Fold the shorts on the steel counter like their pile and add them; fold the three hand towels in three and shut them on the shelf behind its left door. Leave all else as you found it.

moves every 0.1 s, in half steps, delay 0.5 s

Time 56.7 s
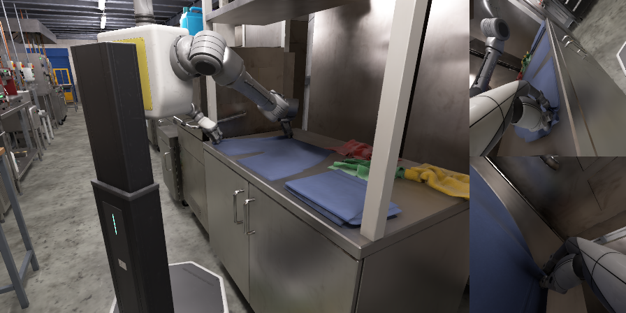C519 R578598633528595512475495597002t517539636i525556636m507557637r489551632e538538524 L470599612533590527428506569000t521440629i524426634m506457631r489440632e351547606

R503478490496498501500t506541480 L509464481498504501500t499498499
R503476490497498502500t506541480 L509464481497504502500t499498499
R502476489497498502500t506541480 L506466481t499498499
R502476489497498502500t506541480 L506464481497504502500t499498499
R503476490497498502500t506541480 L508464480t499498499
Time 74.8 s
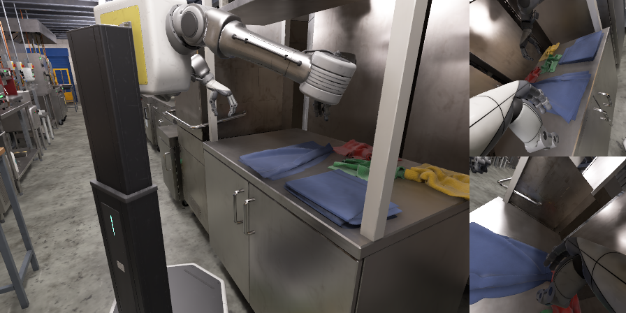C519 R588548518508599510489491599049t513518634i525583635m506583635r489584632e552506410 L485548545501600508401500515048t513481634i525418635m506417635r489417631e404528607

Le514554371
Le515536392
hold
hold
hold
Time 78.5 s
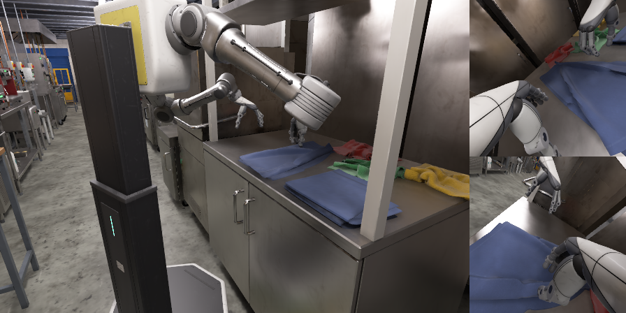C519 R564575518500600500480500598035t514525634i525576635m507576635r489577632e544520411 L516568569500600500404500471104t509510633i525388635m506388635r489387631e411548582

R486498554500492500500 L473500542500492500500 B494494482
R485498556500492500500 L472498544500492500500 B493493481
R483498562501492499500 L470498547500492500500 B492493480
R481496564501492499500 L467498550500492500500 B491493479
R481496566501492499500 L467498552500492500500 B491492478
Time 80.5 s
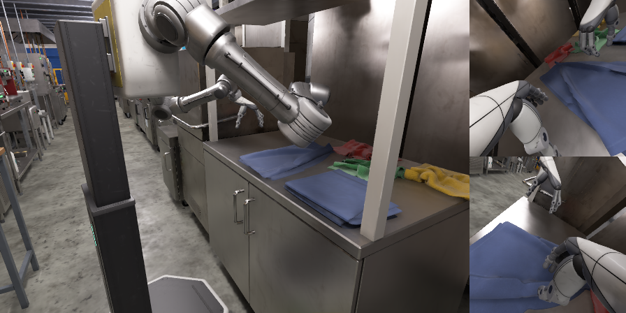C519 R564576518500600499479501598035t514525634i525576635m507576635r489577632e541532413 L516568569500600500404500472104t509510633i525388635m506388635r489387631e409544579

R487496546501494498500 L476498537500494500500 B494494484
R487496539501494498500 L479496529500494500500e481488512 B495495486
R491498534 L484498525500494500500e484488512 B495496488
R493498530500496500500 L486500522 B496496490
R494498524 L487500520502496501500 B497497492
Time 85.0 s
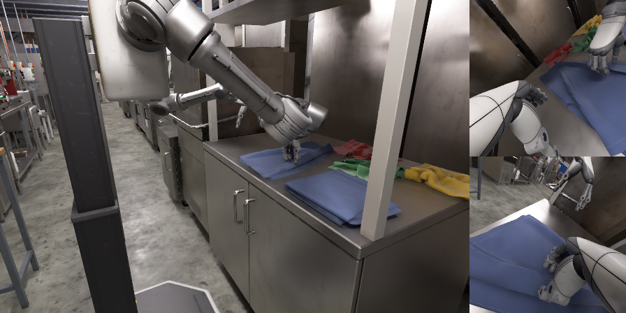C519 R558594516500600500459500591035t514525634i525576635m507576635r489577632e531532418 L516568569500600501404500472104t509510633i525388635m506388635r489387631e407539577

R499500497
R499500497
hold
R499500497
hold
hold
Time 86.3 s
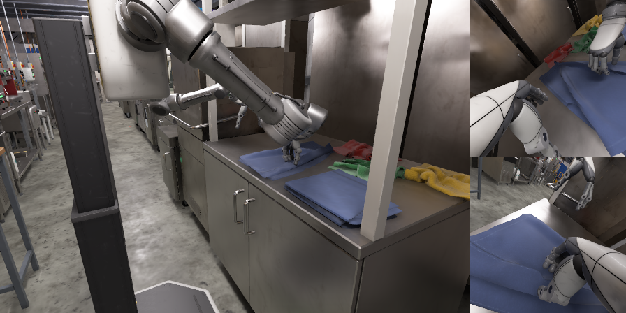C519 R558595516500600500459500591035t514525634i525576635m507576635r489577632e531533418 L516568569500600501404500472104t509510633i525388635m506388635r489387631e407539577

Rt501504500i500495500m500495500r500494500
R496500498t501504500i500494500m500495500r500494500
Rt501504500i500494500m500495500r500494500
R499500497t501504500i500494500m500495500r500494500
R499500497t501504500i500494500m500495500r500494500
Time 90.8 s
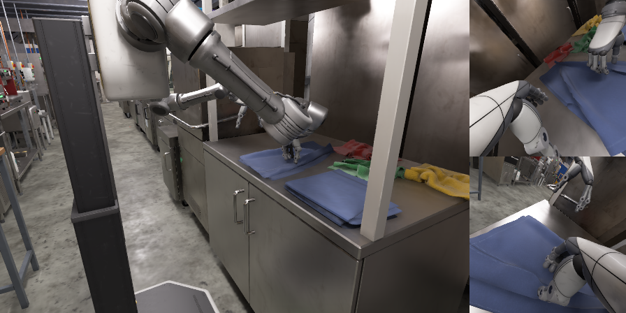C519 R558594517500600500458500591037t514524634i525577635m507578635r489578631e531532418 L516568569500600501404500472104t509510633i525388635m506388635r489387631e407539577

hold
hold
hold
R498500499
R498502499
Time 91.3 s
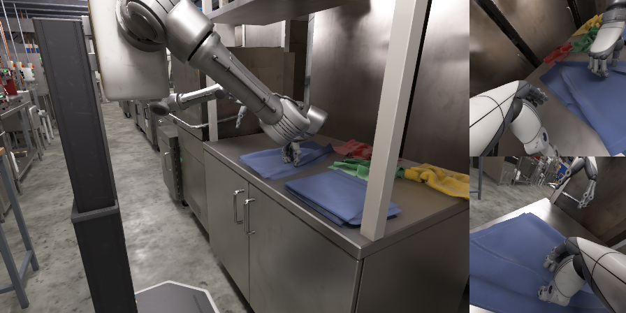C519 R558597517500600500458500591037t514524634i525577635m507578635r489578631e530533419 L516568569500600501404500472104t509510633i525388635m506388635r489387631e407539577

hold
R499500497
hold
R499500497
R499502497
hold
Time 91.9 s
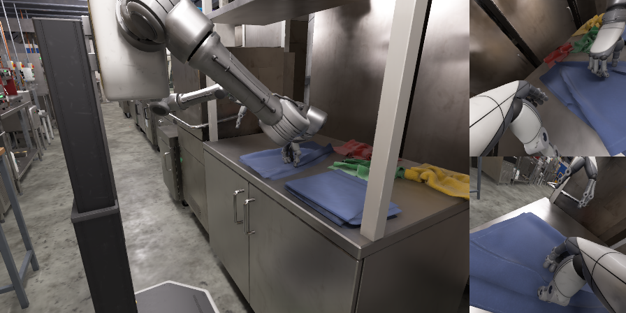C519 R558598517500600500459500591037t514524634i525577635m507578635r489578631e530533419 L516568569500600501404500472104t509510633i525388635m506388635r489387631e407539577

hold
hold
hold
R499502497i500501500
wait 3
R499502497m499500500
hold
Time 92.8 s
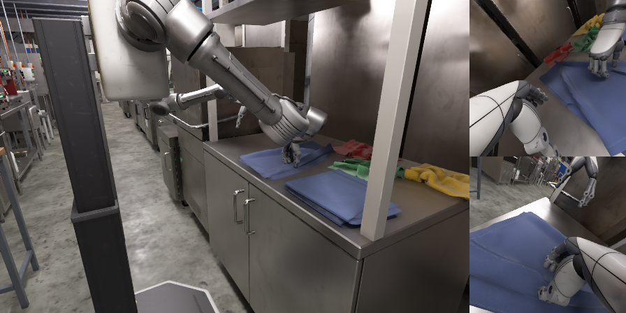C519 R558598517500600500459500591038t514524634i525577635m507577635r489578631e530533420 L516568569500600501404500472104t509510633i525388635m506388635r489387631e407539577

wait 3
Rt501504500i500497500m501497500r500497500
Rt501505500i500496500m501496500r500495500
Rt501505500i500495500m500496500
Rt501505500i500495500m500496500r500495500
Rt501505500i500495500m500496500r500496500
Rt501505500i500495500m500496500r500496500
Rt501505500i500494500m500496500r500496500
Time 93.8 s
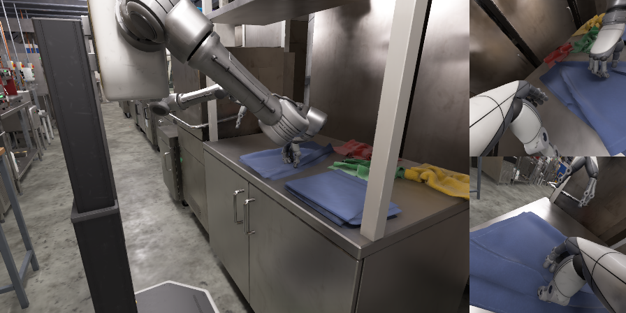C519 R558599517500600500459500591035t514525634i525576635m506576635r489576631e530533420 L516568569500600501404500472104t509510633i525388635m506388635r489387631e407539577

Rt501505500i500494500m500495500r500496500
R498504495t501505500i500493500m500495500r500495500
Rt501506500i500493499m500495500r500495500
R498502495t501506499i500492499m500495500r500495500
Rt501507499i499492499m500495500r500495500
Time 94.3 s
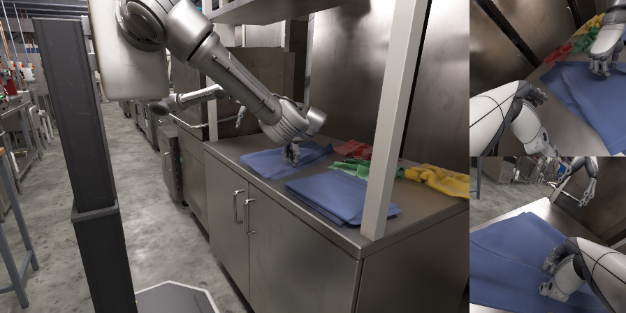C519 R558599517500600500459500591022t515532634i525570636m507570635r489569631e530533420 L516568569500600501404500472104t509510633i525388635m506388635r489387631e407539577

Rt500502499m500494499r500495500
Ri499492499m500494499r500494500
Ri500492499m500494499r500494500
Ri500492498m500494499r500494499
Rm500494499r500494499
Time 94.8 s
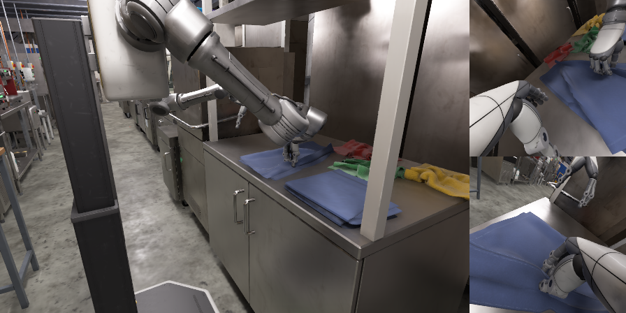C519 R558598517500600500459500591012t516535635i526562636m507564636r489562631e530533420 L516568569500600501404500472104t509510633i525388635m506388635r489387631e407538577

Ri499497499m500498499
R500502496t502519495i497492497m499496498
Rt504532489i495484494m499492496
Rt505540482i494479490m499489494
Rt505538483r500493497
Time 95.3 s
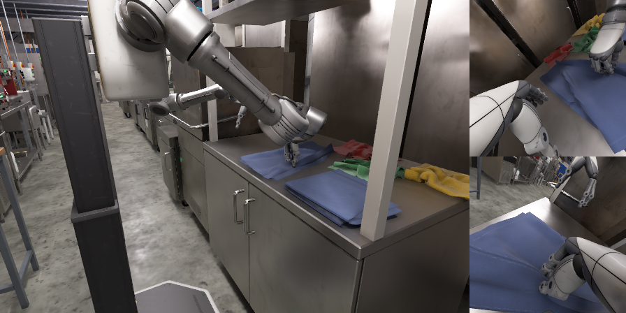C519 R558598517500600500459500591010t515532635i526555636m507559636r489555632e530533420 L516568569500600501404500472104t509510633i525388635m506388635r489387631e407539577

Rt504535484m499490495
Rt504535484
Rt504535484
Rt504535484r501495497
Rt504536484i494479490m500490495
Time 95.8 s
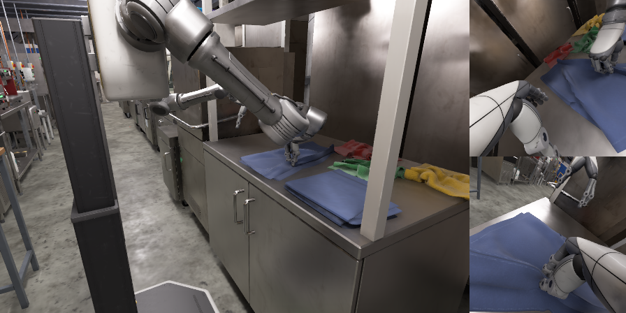C519 R558598517500600500459500591002t516537634i525554636m506557635r488554632e530533420 L516568569500600501404500472104t509510633i525388635m506388635r489387631e407539577

Rt504536484
Rt504536483i494478489m500489495
Rt504536483
R497502496t504536483i494478489
Rt504536484
Rt504536484
Rt505536483
Rt505536483
Rt505536483
Rt505536483
Rt505536483
Rt505536483
R500494496502500501500t505536483
R503486490505500503500t505536483
R504480487509498504500t505536483
R504476488509498504500t504536483r500497499
R506476487509500504500t504536483
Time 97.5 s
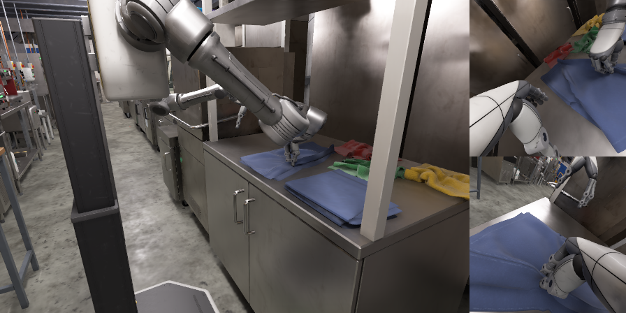C519 R558598517500600500459500591002t516538634i525554636m507557635r489551631e530533420 L516568569500600501404500472104t509510633i525388635m506388635r489387631e407539577

R510480485511500505500t504536483
R509488482515500505500t504536483
R510494480516500508500t504536483
R512496477516500508500t504536483
R513496478516500508500t504536483
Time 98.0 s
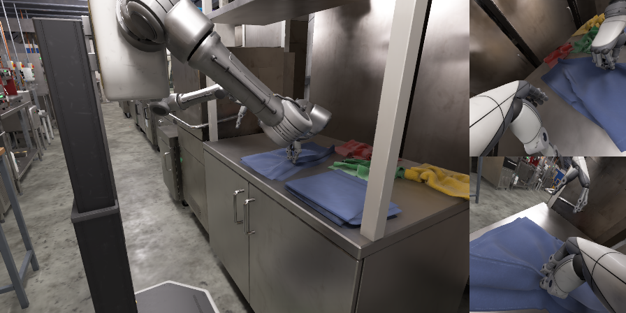C519 R559594515497600506458494591001t516538634i525554636m507557635r489550631e530533416 L516568569500600501404500472104t509510633i525388635m506388635r489387631e407539577

R513498478516500508500t504536483
R513498479516500508500t504536483
R511498479516500508500t504536483
R510502480516500508500t504536483m499489494
R509506482514500507500t504536483
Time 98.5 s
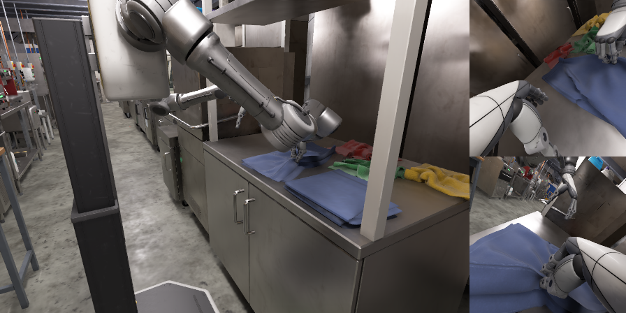C519 R562592511491598519459479589001t517538634i526554636m507557635r489549631e530534410 L516568569500600501404500472104t509510633i525388635m506388635r489387631e407538577

R508508484515500505500t504536483
R508508484517500506500t504535483
R507508486516500508500t504535484
R504506488513500506500t504535484
Rt504535484
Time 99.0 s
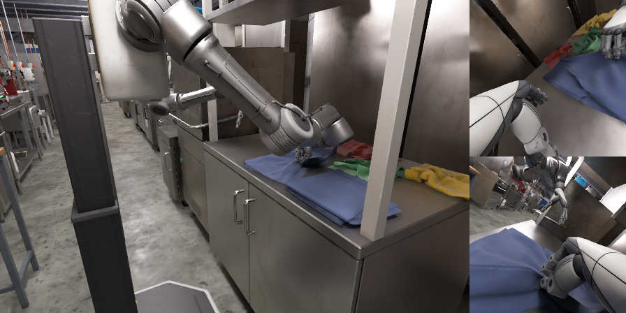C519 R565592507484593534461463584001t517539634i526555636m507557635r489549630e529536407 L516568569500600501404500472104t509510633i525388635m506388635r489387631e407539577

R498500495t504535484
R499498497t504535484
Rt504535483m499489494
Rt504535483
Rt504535483
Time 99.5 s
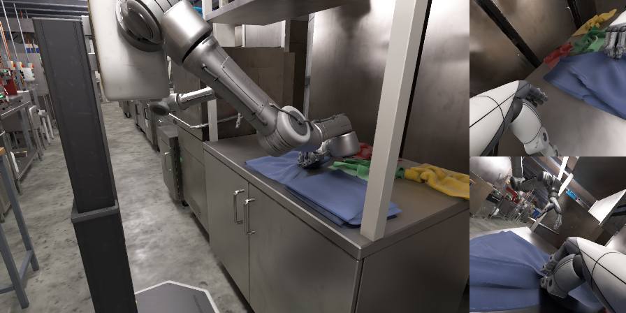C519 R567594504479586546464450578000t517539634i526555636m507557635r489549630e527537409 L516568569500600501404500472104t509510633i525388635m506388635r489387631e407539577

R498500499496500498500t504535483
R498502499491502496500t504535483
R496502498486502493500t504535483
R496502498484500492500t504535483
R497504501484500492500t504535483
R499504502486500493500t504535483
R497504501486500493500t504535483
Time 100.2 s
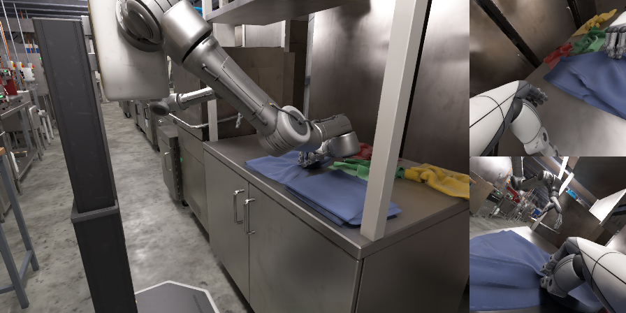C519 R567595504480588544463452580000t517539634i526555636m508557635r489548630e527537409 L516568569500600501404500472104t509510633i525388635m506388635r489387631e407539577

R497504501484502492500t504535483e512488504
R498504499487502494500t504535483
Rt504535483
R497502496498500499500t504535483
Rt504535483
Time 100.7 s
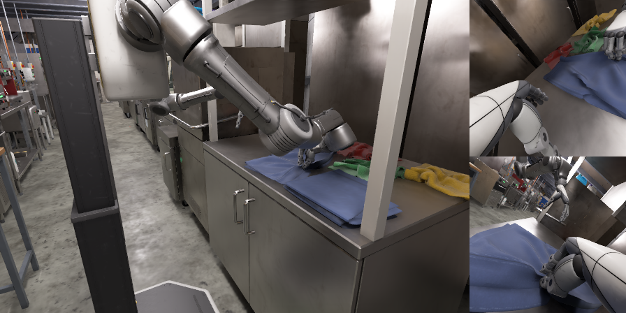C519 R567596504486594531461466586000t517539634i526555636m508557635r489548630e528536408 L516568569500600501404500472104t509510633i525388635m506388635r489387631e407539577

Rt504535483
R499498497t504535483
Rt504535483
Rt504535483
Rt504535483
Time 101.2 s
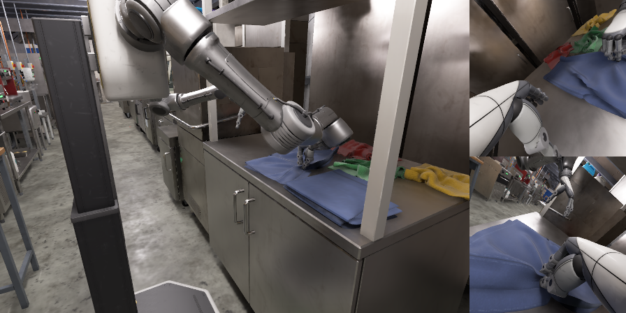C519 R567597505490597524460474588000t517539634i526555636m508556635r489548630e530535407 L516568569500600501404500472104t509510633i525388635m506388635r489387631e407538577

R499498497t504535483
Rt504535483
Rt504535483
Rt504535483
Rt504534484m498489495
Rt502522491i497489495m499497497r500507501
Rt499501498i499509500m499510499r500519503
Rt498488500i500518500m500512499r500522502
Rt497485500i499518500m500515500r500520501
Rt498487501i499513499m500511501r500509499
Rt499495500i499504499m500506501r500504499
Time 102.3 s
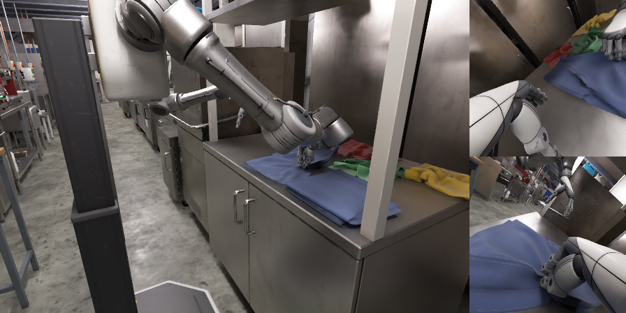C519 R567596504490597524460474588000t517539634i526555636m507556635r489548630e530535407 L516568569500600501404500472104t509510633i525388635m506388635r489387631e407538577

Rt500499500
Rt500501500r500501500
Rm500499500
hold
hold
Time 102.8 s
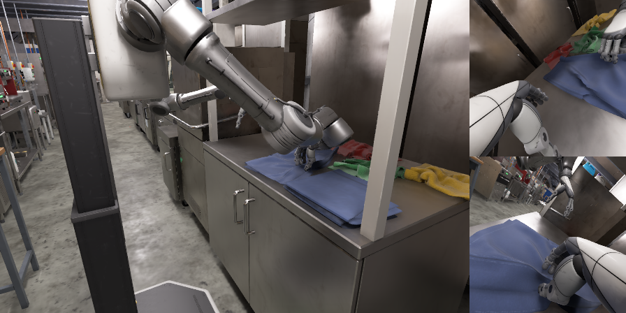C519 R567597504490597524460474588031t515527634i525575636m507574635r489574632e530535407 L516568569500600501404500472104t509510633i525388635m506388635r489387631e407538577

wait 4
R496490498496500498500 L500500500500514500500t501495501i500504501m500502500r500502500
R496480496490498497500 L504502502500526500500t501492501i500507501m500505500r500505500
R496474498488498496500 L504502502498530499500
R496472498490500497500 L504504502498532499500t501495500i500504500m500505500r500504500
R499474497493500496500 L509506500498532499500t501496500i500503500m500505500r500505500
R500476496495500497500 L516508499498532499500t501495500i500503500m500505500
R501478494496500498500 L521508497501532498500t501495500i500503500m500505500r500505500
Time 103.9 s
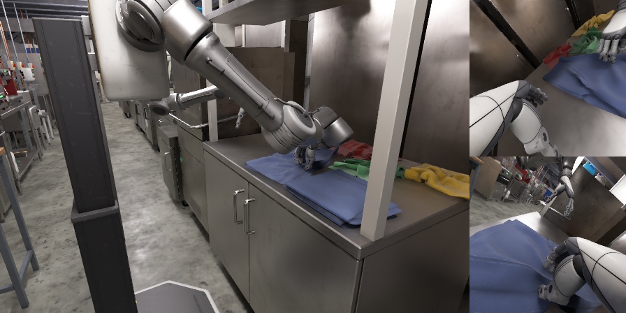C519 R567596504490597523460475588032t515527634i525575635m507575635r489575631e530534407 L516568569500600501403500476104t509509633i525389635m506388635r489388632e407538578

R501478494496500498500 L521512497501530498500t501495500i500503500m500505500r500505500
R501478494 L521512497498530499500t501495500i500503500m500505500r500505500
R501478494496500498500 L521510497498532499500t501495500i500503500m500505500r500505500
R501478494 L521510495500532500500t501495500i500503500m500505500r500505500
R500478496496498498500 L521510495500530500500t501496500i500503500m500505500r500505500
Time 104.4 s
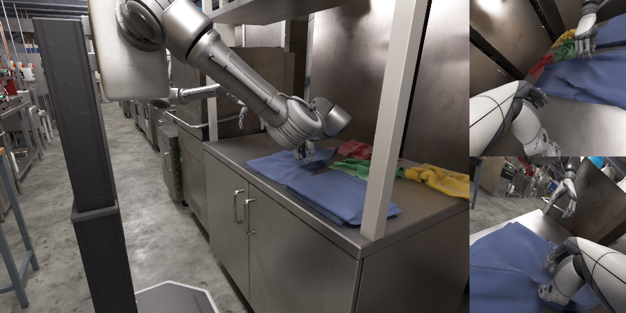C519 R567590504493599515459484590032t515527634i525575635m507575635r489575631e533531405 L519570569500600500400500505085t511499634i525398636m506397635r489396631e408531584

R501478494 L522510496500530500500t501496500i500503500m500505500r500505500
R499478493496500500500 L521510497500532500500t501496500i500503500m500505500r500505500
R501478494496500498500 L520512496500532500500t501496500i500503500m500505500r500505500
R501480494496500498500 L520510496500530500500t501496500i500503500m500505500r500505500
R500486496 L513506497500518500500t501496500i500503500m500505500r500505500
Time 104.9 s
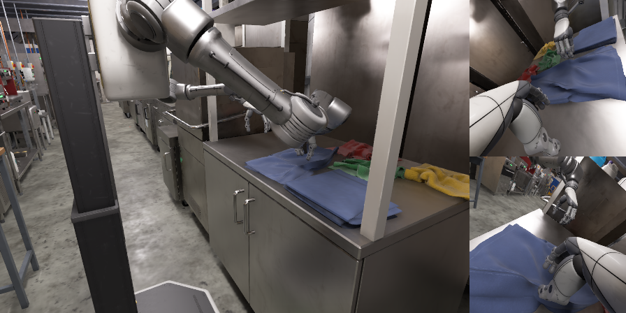C519 R568584502495599511459487590032t515527634i525575635m507575635r489575631e535529403 L525574569500600500406500535071t512491634i525403636m506405635r489404631e415525588

Li500504500m500505500r500505500
Lt500497501i500504500m500505500r500505500
R496498498 Lt500497501i500504500m500505500r500505500
Lt501497500i500504500m500505500r500505500
Lt501496500i500505500m500505500r500505500
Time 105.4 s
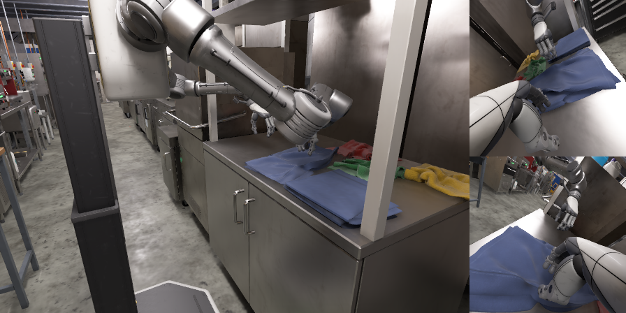C519 R569579501496600508458491590032t515527634i525575635m507575635r489575631e537527402 L531578568500600500420500560058t513484634i525407636m506413635r489412631e426520589

L500498496t501495500i500505500m500505500r500505500
Li500506500m500505500r500505500
Lt501495500i500506500m500505500r500505500
Lt501495500i500506500m500505500r500505500
Lt501495500i500506500m500505500r500505500
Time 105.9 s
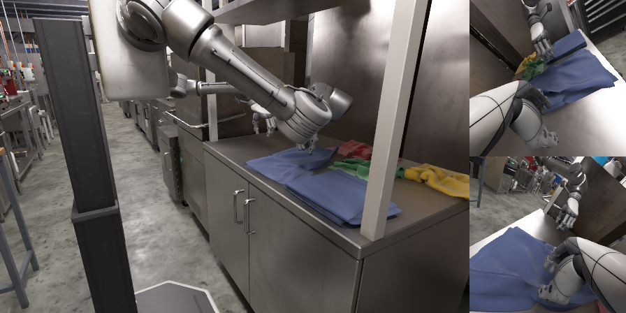C519 R568578501496600508458491590032t515527634i525575635m507575635r489575631e537527402 L532578569500600500422500562046t514480634i525413636m506421635r489420631e427520589

Lt501495500i500506500m500505500r500505500
Lt501495500i500507500m500505500r500505500
Lt501495500i500507500m500505500r500505500
Lt501495500i500507500m500505500r500505500
Lt501495500i500507500m500505500r500505500
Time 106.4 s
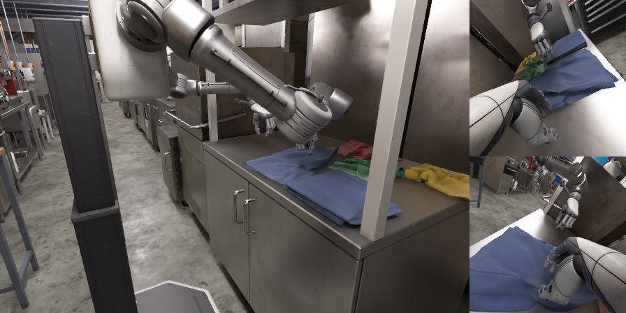C519 R569578501496600508458491590032t515527634i525575635m507575635r489575631e537527402 L532578568500600500422500562030t515472634i525423636m506429635r489428631e427520589

Lt501495500i500507500m500505500r500506500
Lt501495500i500507500m500506500r500506500
Rm500499500r500499500 L499498497t500501500i500499500m500497500r500497500
R494504499498500499500t501504500i500496500m500495500r500495500 L507502490500504500500t499504500i500495499m500493500r500492500
R488510501t501507500i500493500m500495500 L515508483500510500500
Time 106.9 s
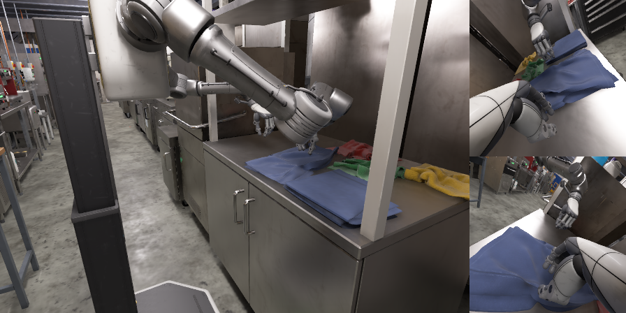C519 R569578501496600508458491590032t515527634i525575635m507575635r489575631e537527402 L532578568500600500422500562013t516465635i525433636m506437636r489436632e427520589

R487512503496500498500t501504500i500491500m500495500r500495500 L520512479500512500500m500496500
R488512501t500503500i500496500m500495500r500495500 L519514480500512500500
R487512500497500496500t500503500i500497500m500496500r500496500 L520514479501512498500
R486514502 L520514479501512498500
R486512502496500498500t500499500i501500500r500499500 L519514480500512500500
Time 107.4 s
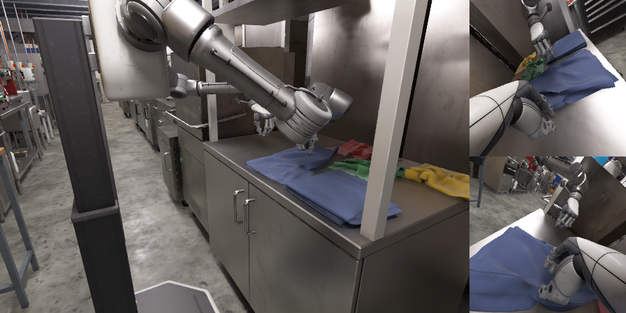C519 R568579501496600507458492590030t515528634i525574635m507573635r489573631e537527403 L533578568500600500422500563007t516462635i525438636m506439636r489438632e428520588

R487514500t500504499i500497499m500498499 L521512481500512500500
R486514502496500498500t500500501i500499500m500499500 L521512479500512500500
R486514502t499500500i499500500 L520512479500512500500
R487512503497502496500t500506499i499497500m500499500 L520512479501512498500
R488512501t500501500i500500501m500501500 L519514480501510498500
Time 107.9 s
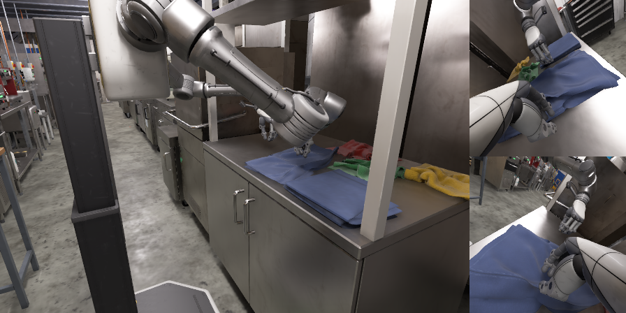C519 R565583502498600505458495591016t516534634i525566635m506566635r489566631e535529403 L539582563500600500430500571013t516464635i525435635m506435636r489434632e436522585

R488514501498500499500i501501500 L516516481500508500500
R488518501498500499500 L513518484500508500500
R491522500 L509524487
R495524497 L505526489
R496526498 L503528490
